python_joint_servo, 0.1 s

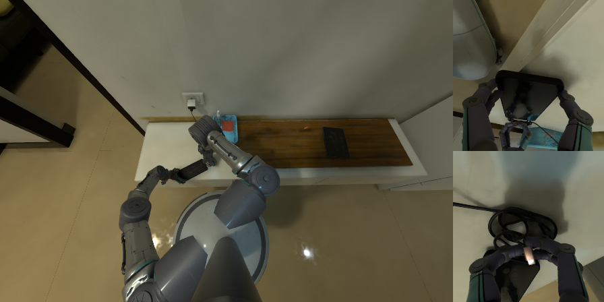R joints 96 0 -4 92 -137 10 -53, 298 -194 8, -4 5 -100, -99 -16 3, 5, tips 0 -11 84, 8 2 86, -8 9 83. L joints 73 -4 46 44 -36 -41 -169, 355 -31 14, -13 -41 -91, 98 -21 -4, 69, tips 0 41 96, 8 -41 97, -8 -37 97. Torso joints 25. Camera 22 -43 831, 29 -30 -91, -72 -69 0
right.servo_j([1.681, 0.003, -0.070, 1.598, -2.383, 0.173, -0.921])
right.gripper.move(0.005)
right.move_thumb(0.000, -0.011, 0.084)
right.move_index(0.008, 0.002, 0.086)
right.move_middle(-0.008, 0.009, 0.083)
left.servo_j([1.267, -0.072, 0.812, 0.761, -0.625, -0.714, -2.954])
left.gripper.move(0.069)
left.move_thumb(0.000, 0.041, 0.096)
left.move_index(0.008, -0.041, 0.097)
left.move_middle(-0.008, -0.037, 0.097)
torso.move(0.025)

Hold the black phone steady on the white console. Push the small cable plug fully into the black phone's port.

right.servo_j([1.708, 0.001, -0.071, 1.624, -2.382, 0.175, -0.923])
right.gripper.move(0.000)
right.move_thumb(0.000, -0.003, 0.079)
right.move_index(0.008, -0.007, 0.080)
right.move_middle(-0.008, 0.006, 0.082)
left.servo_j([1.266, -0.072, 0.812, 0.761, -0.626, -0.713, -2.955])
left.gripper.move(0.054)
left.move_thumb(0.000, 0.007, 0.092)
left.move_index(0.008, -0.005, 0.094)
left.move_middle(-0.008, -0.015, 0.096)
